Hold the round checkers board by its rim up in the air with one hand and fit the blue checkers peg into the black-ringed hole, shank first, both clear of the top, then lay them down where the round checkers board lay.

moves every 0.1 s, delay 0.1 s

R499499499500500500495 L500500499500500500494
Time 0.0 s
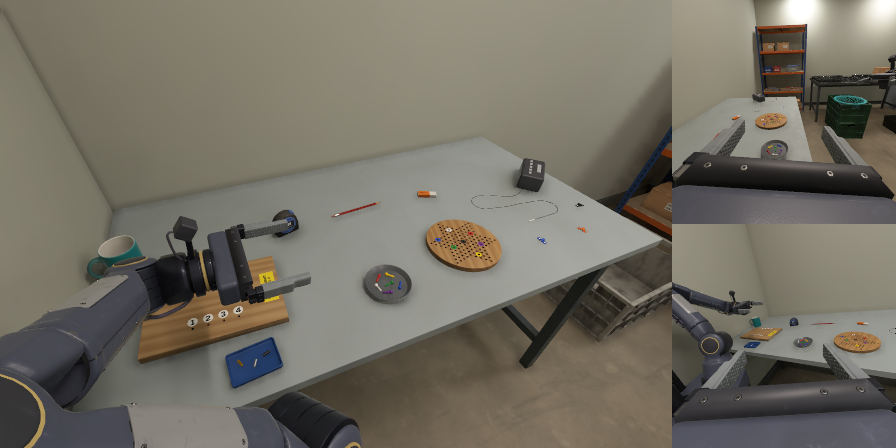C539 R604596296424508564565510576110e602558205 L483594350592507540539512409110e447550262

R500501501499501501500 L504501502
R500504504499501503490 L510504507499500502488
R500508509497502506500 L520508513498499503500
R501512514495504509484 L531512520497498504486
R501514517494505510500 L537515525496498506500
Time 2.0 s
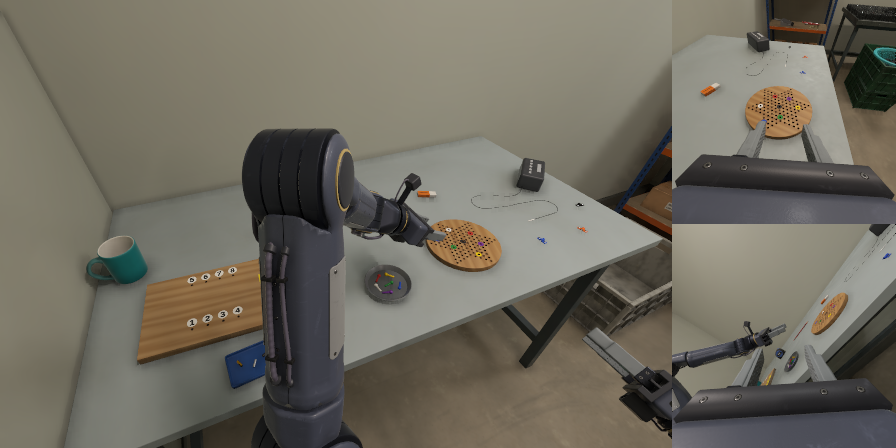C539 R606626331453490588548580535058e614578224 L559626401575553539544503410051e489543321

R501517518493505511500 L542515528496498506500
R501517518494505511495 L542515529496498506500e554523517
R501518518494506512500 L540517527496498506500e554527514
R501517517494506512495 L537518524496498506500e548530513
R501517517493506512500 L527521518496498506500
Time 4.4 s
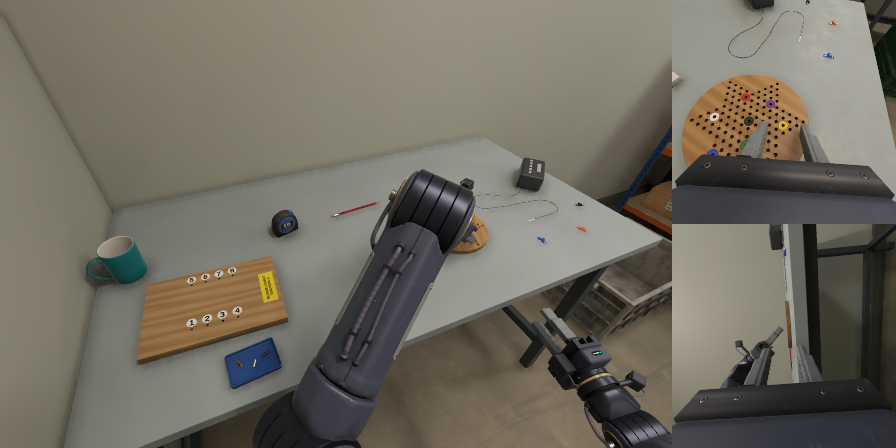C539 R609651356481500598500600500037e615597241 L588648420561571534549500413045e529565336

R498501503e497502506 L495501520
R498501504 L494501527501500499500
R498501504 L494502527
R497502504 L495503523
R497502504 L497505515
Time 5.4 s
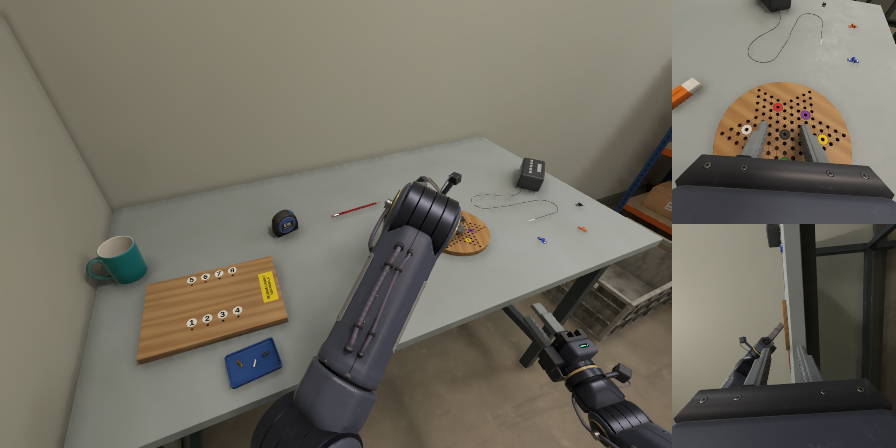C539 R607653361481500598500600500037e613600246 L586651432562570536549501413045e529575345

R498501505 L512503462
R498501505 L513503461498500501500
R496500506 L514503460498501501500e507486480
R496499507 L513503461
R497499507 L512503461498500501500
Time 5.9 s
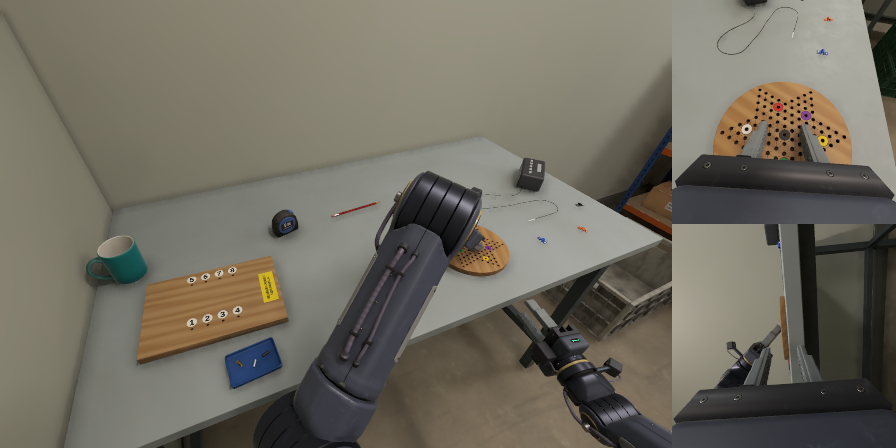C539 R605654365481500598500600500037e612602249 L592651414561571535549501413046e530565335

R496499507 L512503460
R497499506 L513503460498501501500
R497499505 L512503461
R498499503 L513503460498501501500
L511503462
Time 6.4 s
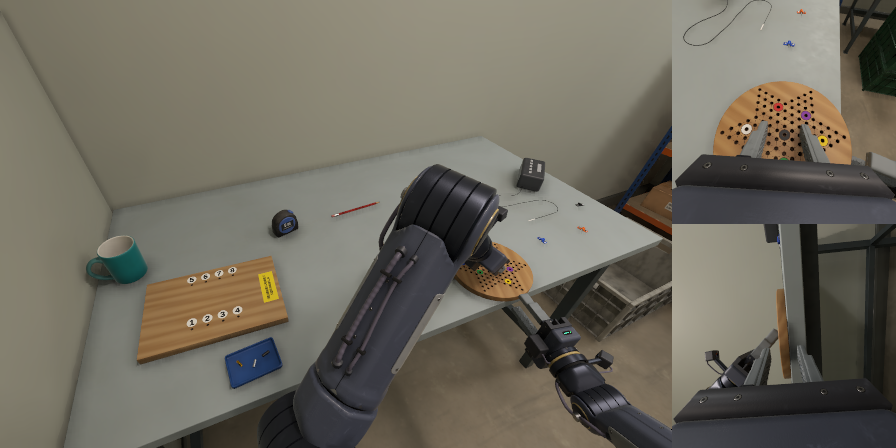C539 R604655369481500598500600500037e610603251 L599651394560572535549501413046e530558326

R500499499 L509503469498500501500
L507503476
L504503485
hold
hold
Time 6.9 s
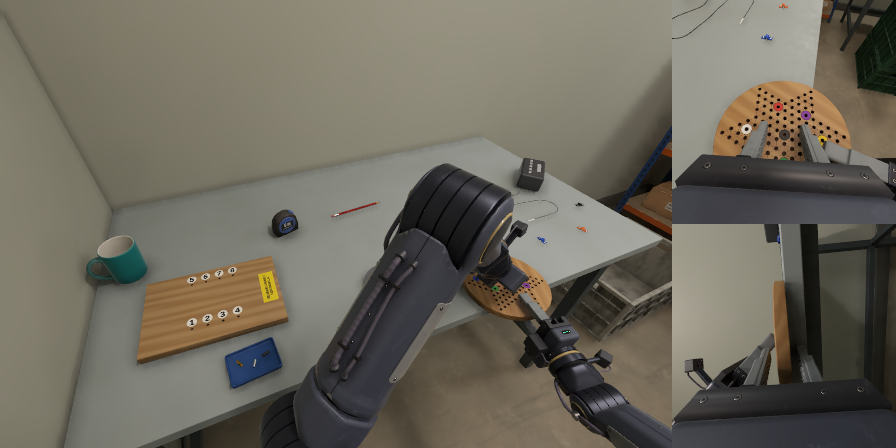C539 R604654369481500598500600500037e610603252 L603651383559573534550501413046e530554320

hold
hold
hold
R499498498
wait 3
R500499500500500500463 L499498497
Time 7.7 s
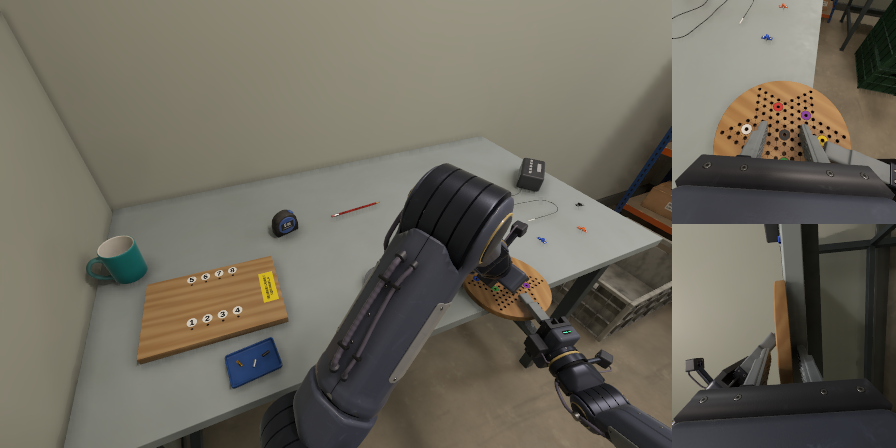C539 R604654369481500598500600500037e610603251 L603651383560573534549500413046e530554320

L497492498499499501495
L491481499500495500500
R500499499 L483473499500492500489
L470474499500488500500
L458482498500485500494
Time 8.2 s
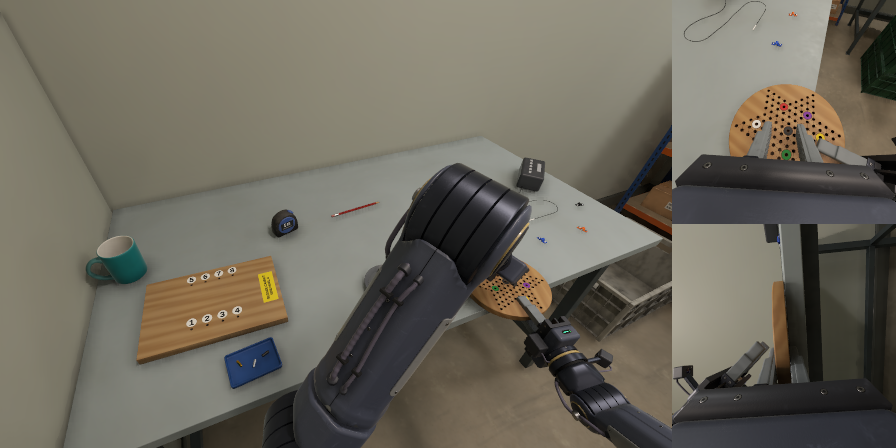C539 R604654369481500598500600500015e610603251 L597642383556573539557500418034e529550313

L449490498499483501500
L445496498499483501494
L444499497499484501500
R499497500 L442499497499483501494
R499492499 L441499496499483501500
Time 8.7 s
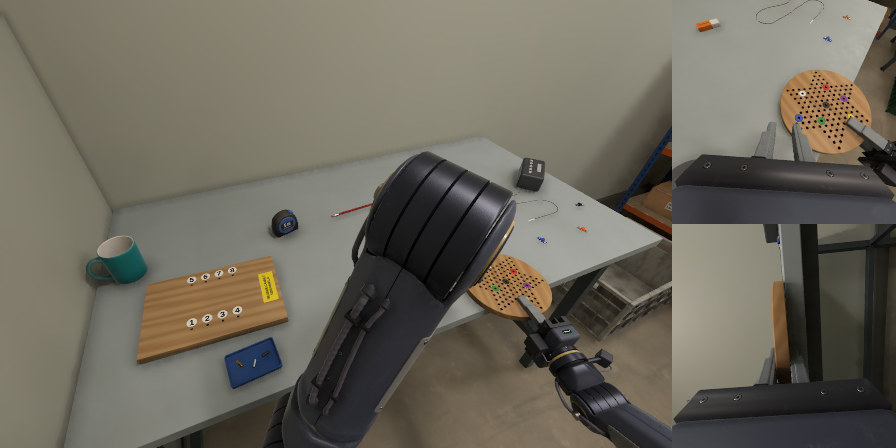C539 R604654369481501598500600499015e610603251 L569639382541574552579499439016e518542302

R499484499 L443500497499483501500
R496476501503500498500 L445502497499484501500
R491470504505500496500 L452505497500484502500
R485468507508499492500e493488504 L465512498500486502500
R480468509511498489500 L479517498499488501497
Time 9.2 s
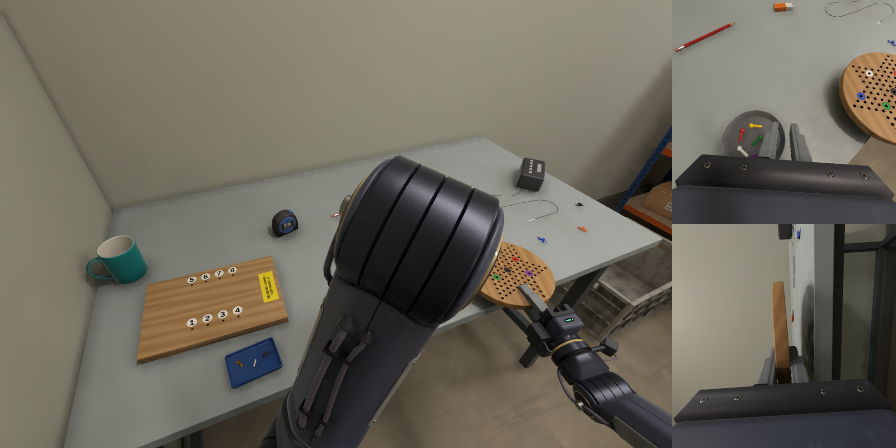C539 R602644370481498598505600503015e609598250 L541640381523576561594500465016e511538294

R476468512512498486500 L488517499499491501500
R474469512512498486500 L496513499500495501500
R474468512513498486500 L499507499
R474469512513498485500
R474469511513498485500 L500500498
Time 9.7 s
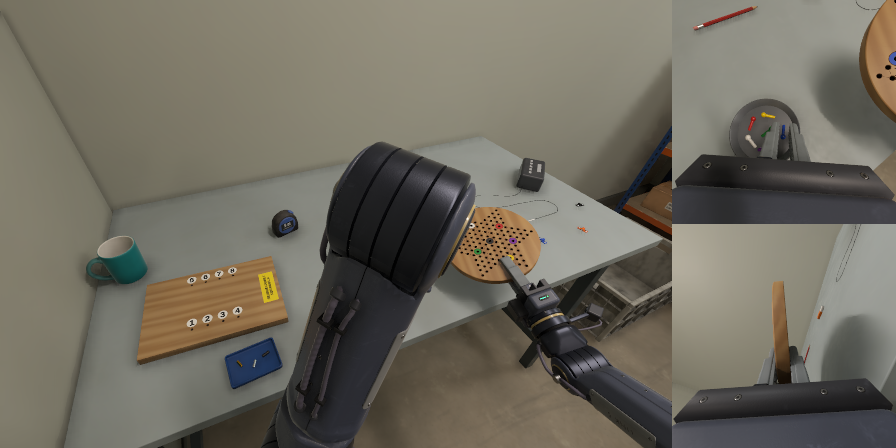C539 R589628377475483595530592525015e604594255 L537648381516577562597500476013e510539301

R474470511512499486500
R473469511512499486500
R474470511512498486500e482495513
R474469511512498486500
R475471510512498486500
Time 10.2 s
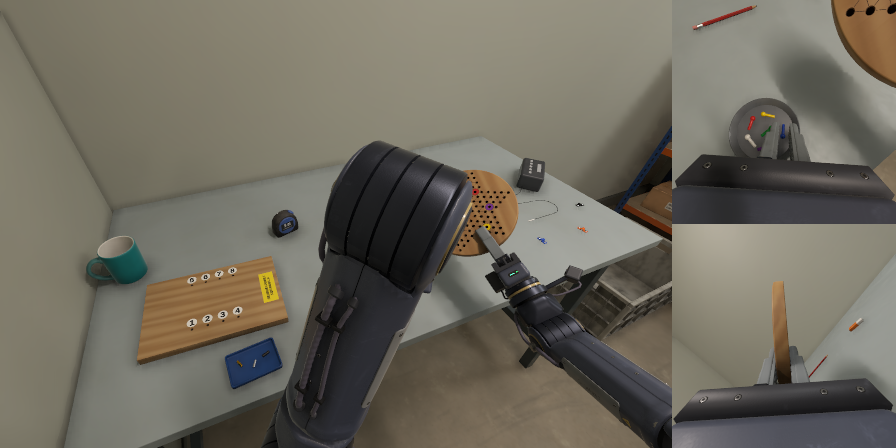C539 R574612384465471589553573544015e596592262 L537648380516577562597500476013e510539302

R479475508511499488500
R484481506508499491500
R491488503505499495500
R496493500
hold
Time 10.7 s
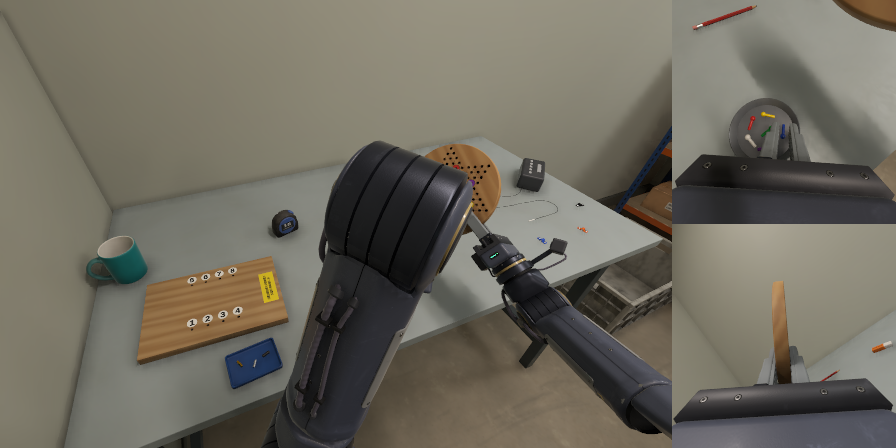C539 R566602388458466584563556554015e589591267 L537648380516577562597500476013e510539302

hold
R500498499
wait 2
L499501499
L499503499
L500506499
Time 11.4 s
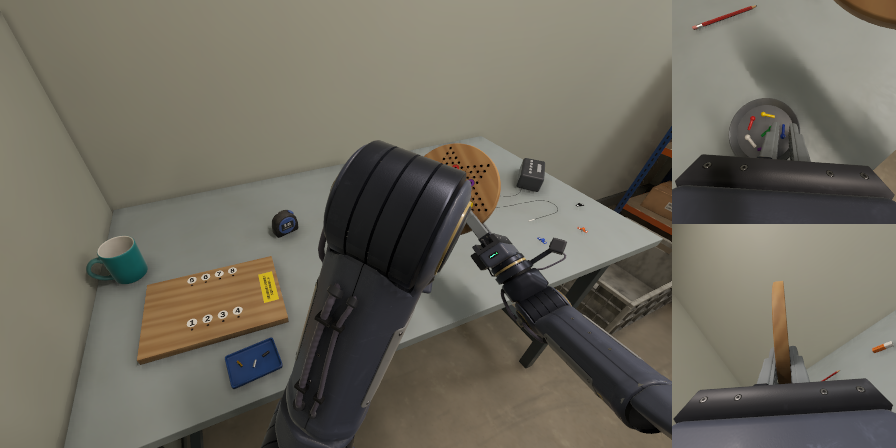C539 R566602388458466584563556554015e589591267 L537648381516577562597500475013e509539302

L500509499
L499509499
L500507499500499499487
L500505498
L500502498500500500500
